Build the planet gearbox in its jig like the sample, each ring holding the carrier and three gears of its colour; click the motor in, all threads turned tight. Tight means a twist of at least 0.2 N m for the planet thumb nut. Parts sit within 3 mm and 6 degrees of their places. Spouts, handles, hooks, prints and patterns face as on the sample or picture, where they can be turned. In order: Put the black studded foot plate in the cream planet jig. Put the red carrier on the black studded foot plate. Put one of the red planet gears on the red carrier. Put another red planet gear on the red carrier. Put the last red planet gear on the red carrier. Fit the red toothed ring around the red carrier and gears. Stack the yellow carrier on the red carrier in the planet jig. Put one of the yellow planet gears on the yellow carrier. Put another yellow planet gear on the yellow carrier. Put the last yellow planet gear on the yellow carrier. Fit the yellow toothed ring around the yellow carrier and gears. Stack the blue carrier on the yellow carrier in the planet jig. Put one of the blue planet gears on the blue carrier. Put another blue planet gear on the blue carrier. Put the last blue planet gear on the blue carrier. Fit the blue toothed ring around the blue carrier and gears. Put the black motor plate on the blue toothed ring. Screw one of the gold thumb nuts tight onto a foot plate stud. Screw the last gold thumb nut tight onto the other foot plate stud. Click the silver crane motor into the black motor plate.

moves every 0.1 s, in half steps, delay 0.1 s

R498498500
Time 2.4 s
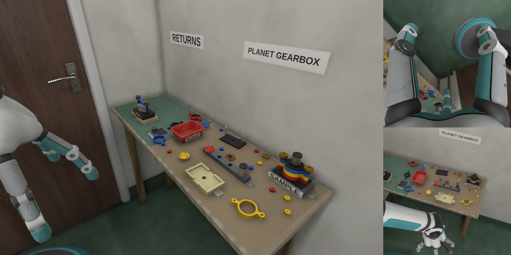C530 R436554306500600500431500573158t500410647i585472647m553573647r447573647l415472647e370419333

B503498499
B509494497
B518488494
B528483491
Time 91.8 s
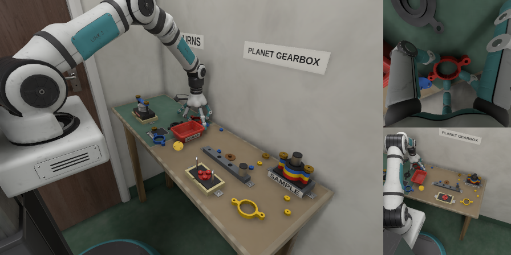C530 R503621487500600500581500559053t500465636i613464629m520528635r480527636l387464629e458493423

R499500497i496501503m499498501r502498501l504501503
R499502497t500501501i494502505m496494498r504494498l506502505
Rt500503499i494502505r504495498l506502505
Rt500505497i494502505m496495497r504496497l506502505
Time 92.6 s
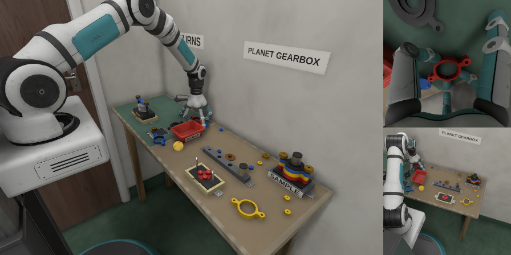C530 R503622487500600500581500559052t500466637i601467639m520527636r480527636l399467638e458493423

R499490497i493502504l507502504
R501478498
R501454496i494502503l507502504
R501432492i495502503l505502503
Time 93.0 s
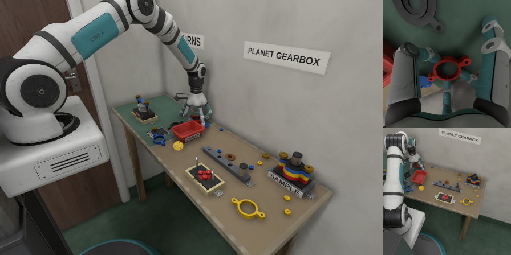C530 R503619487500600500581501559052t500466637i595469642m520527636r480527636l405469642e458492422

R499418477i495502502l505502503
R500418456
R504432430
R506452405500498500500
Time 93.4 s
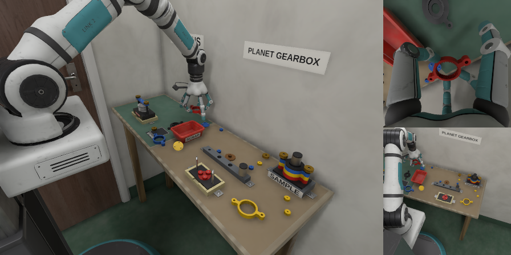C530 R503603480500600500581500559052t500466637i589471645m520527636r480527636l411471645e455480416

R505474386
R504488377
R503496375
R503498375
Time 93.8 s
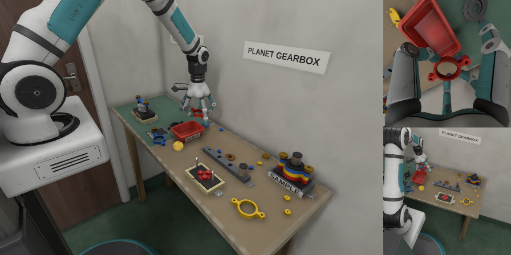C530 R504598456500600501580500560052t500466637i589471645m520527636r480527636l411471645e453467403

R505500373498498499500
R505498373
R503498375
R503498375
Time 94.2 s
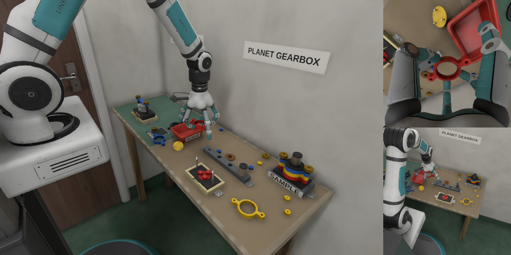C530 R505598430500600500579500561052t500466637i589471645m520527636r480527636l411471645e453459390

R505498375500498500500
R505498375
R505498375
R505498382
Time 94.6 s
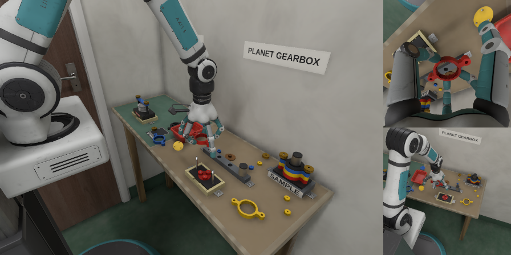C530 R506598403500600501579499561052t500466637i589471645m520527636r480527636l411471645e452454378

R502500396
R502504416498498499500
R501510446
R502514469
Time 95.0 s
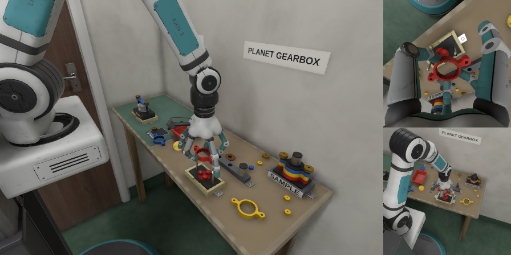C530 R507599383500600501578499562052t500466637i589471645m520527636r480527636l411471645e452452368

R500510487
hold
hold
hold
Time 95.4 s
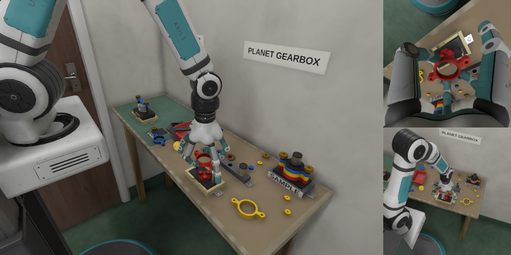C530 R507601380500600500578500562052t500466637i589471645m520527636r480527636l411471645e454452367

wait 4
R499500497m496497498r504497498
R499504497
R499508497
R498510499
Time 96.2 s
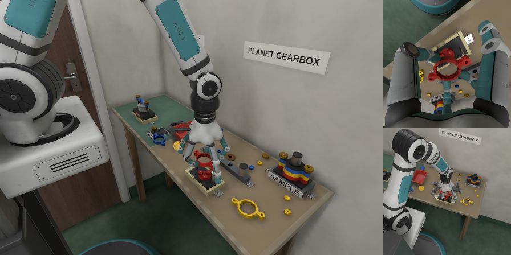C530 R507601380500600500578500562052t500466637i589471645m520527636r480527636l411471645e454453367

R498510499500498500500
R499510497
R499510497500500500500
R499510497
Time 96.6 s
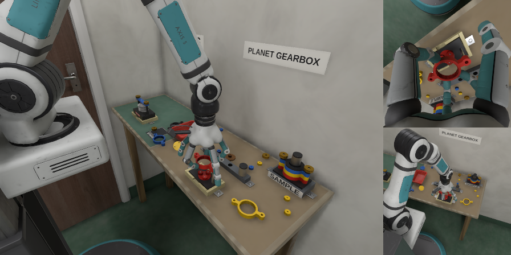C530 R507604380500600500578500563052t500466637i589471645m520527636r480527636l411471645e456454368

R498510499
R498510499
R498510499
R501510498
